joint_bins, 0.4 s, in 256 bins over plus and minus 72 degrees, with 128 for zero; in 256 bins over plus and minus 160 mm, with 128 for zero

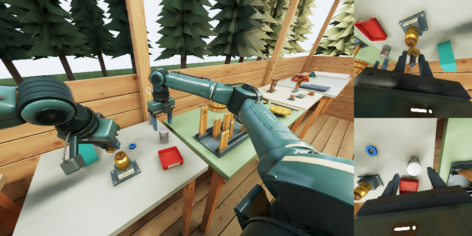R joints 98 45 -87 82 95 -99 -150, 529 -267 901, 0 1 -100, 13 -99 -1, 71. L joints 113 19 -96 106 88 -68 56, 452 -46 948, 40 -28 -88, 57 82 0, 30. Torso joints 252. Base. Camera 104 -52 1205, 71 -50 -50, -57 -82 0

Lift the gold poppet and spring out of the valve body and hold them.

130 118 132 139 132 125 140 118 131 158 130 153 131 125 123 61 128 128 128 128
